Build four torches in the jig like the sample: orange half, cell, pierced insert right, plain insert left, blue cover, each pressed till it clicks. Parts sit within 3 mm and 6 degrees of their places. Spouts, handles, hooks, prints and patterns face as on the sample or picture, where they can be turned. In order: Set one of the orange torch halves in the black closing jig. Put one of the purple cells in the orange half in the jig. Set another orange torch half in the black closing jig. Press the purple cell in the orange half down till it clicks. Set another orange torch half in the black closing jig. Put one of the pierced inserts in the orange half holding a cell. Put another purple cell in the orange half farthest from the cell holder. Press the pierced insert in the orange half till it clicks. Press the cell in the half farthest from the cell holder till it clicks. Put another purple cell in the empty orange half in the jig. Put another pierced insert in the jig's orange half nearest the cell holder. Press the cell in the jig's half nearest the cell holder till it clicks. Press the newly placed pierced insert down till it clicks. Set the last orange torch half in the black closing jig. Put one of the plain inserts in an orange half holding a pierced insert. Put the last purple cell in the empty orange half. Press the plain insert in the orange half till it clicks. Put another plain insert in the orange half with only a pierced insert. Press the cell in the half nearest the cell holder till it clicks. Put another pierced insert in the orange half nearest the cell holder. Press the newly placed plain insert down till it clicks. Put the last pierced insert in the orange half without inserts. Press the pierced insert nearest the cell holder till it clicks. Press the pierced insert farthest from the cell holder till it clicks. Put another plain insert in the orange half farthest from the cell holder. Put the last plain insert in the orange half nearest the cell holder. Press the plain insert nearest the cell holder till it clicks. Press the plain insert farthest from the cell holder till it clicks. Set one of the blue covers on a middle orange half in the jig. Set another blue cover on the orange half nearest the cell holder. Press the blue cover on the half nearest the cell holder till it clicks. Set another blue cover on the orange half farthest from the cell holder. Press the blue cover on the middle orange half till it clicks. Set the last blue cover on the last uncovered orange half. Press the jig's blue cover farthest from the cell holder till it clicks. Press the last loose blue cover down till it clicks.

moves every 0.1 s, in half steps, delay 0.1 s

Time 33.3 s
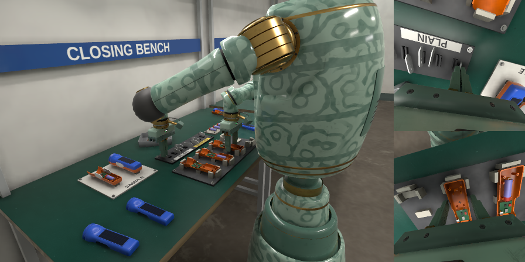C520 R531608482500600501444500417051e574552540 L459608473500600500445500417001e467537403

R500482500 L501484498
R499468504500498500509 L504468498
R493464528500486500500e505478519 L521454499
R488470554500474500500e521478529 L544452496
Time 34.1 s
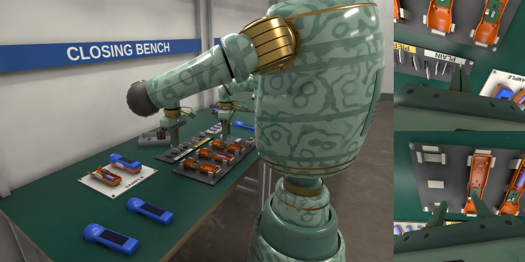C520 R526601501500600500480500402060e581545549 L477597472499600501444500417001e465532401

R478500597500436500500 L595496493
R476500596502436501500 L595496496
R476498596502436501500 L595498496
R476498596502436501500 L593498494500502500500
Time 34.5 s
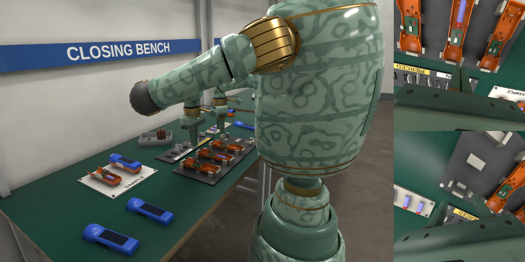C520 R521601521500600500525500403060e587542553 L496597471499600500444500417001e466533406

R476498596502436501500 L586502494
R476500593502438501500 L575508495
R479506585502442501500 L551514497500502497500
R483510573502448501500 L525516497
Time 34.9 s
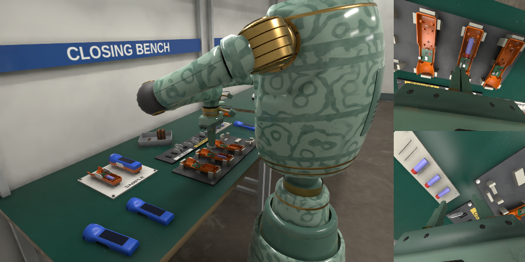C520 R517601541500600500564500423060e588540554 L511599470499600500443500418001e469535412

R489516547502462501500 L510512497
R493518522502476501500 L503506500500500500500
R498512506 L500500500
R500504500500496500500
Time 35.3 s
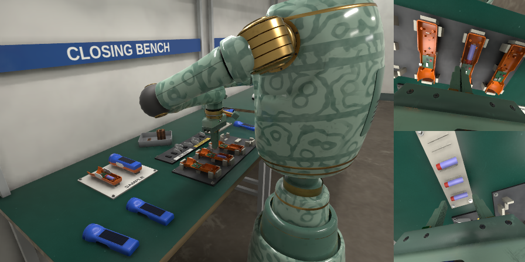C520 R515605547500600500577500437060e587541553 L512600470500600500442500418001e470536412

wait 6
R500498500
hold
hold
R501498498
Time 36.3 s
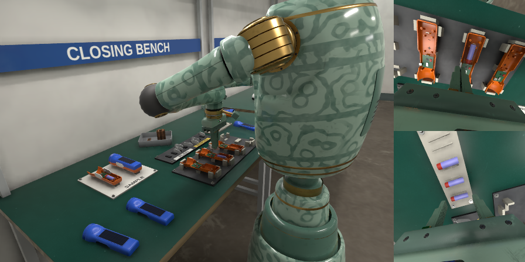C520 R515605547500600500578500437060e587541553 L512600470500600500442500418001e470536412

R501500498
R501506498500492500500 L500506500502498507500
R500514500503484500500 L500512500506498512500
R500520500 L501512498507500513500
R501520498500496500500 L501508498509500512500
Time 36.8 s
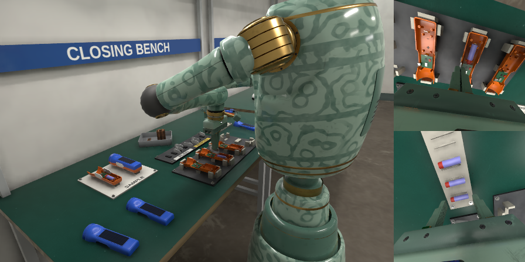C520 R515607547500600501582500443060e586542553 L512602470493600503443499418001e470537413

R501514498 L501506498503500505500
R500506500 L502504497497500498500
L502504497493500489500
L501502496491500485500
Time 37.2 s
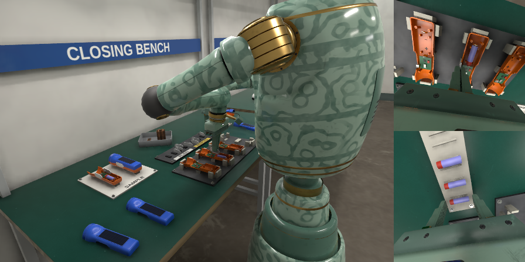C520 R515609547500600500582500443060e586543552 L512603470494600503443499418001e471538413

L500502497493500489500
hold
hold
R501498498500500500477
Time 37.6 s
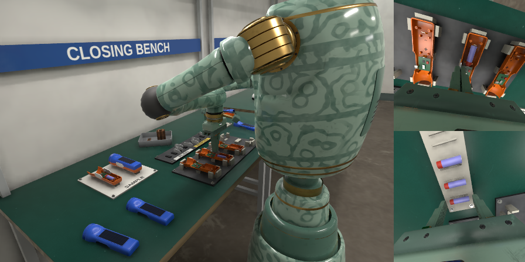C520 R515609547500600500582500443060e586543552 L512604469498600500443499418001e470538412

hold
hold
R502500501
hold
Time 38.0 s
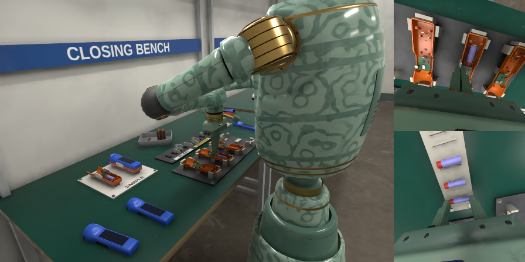C520 R515609547500600500582500443045e586543552 L512604469498600500443499418001e470538412

hold
R500502500500500500490
hold
hold
L500500500500500500510
L500500500500500500507
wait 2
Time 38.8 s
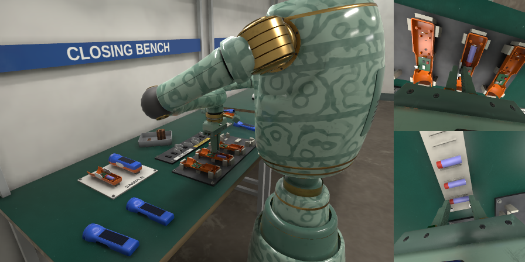C520 R515609547500600500582500443045e587543552 L512604469498600500443499418006e470538412

hold
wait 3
L500494500
L500486500
L501482496503486500531
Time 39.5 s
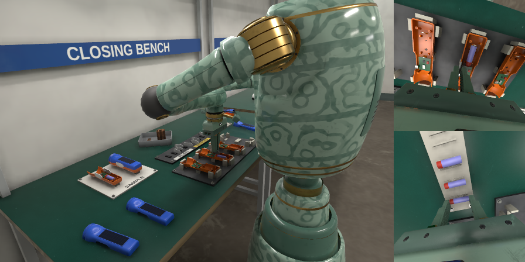C520 R515609547500600500582500443045e587543552 L512602469498600500443499418006e470537412

L501484488510462497500
L504492482517444495500
L502502478518434494500
L502508481516442492500
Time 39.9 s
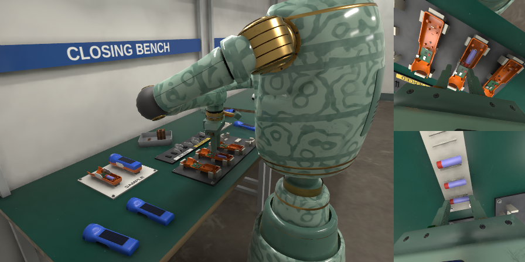C520 R515609547500600500582500443045e587543552 L513601466500600509475509404037e468538405

L501508488512458494500
L502506494507478498500
L500502497503490500500
L501500498500498500500
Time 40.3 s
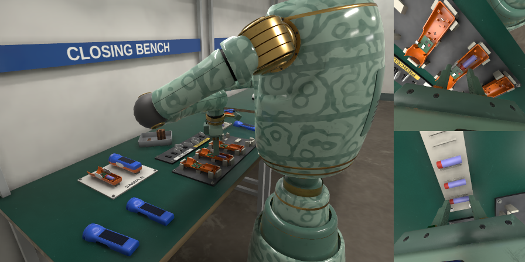C520 R515609547500600500582500443045e587543552 L513602464500599515495515401037e468540400

L500500500
hold
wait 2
L500504500
L499508502
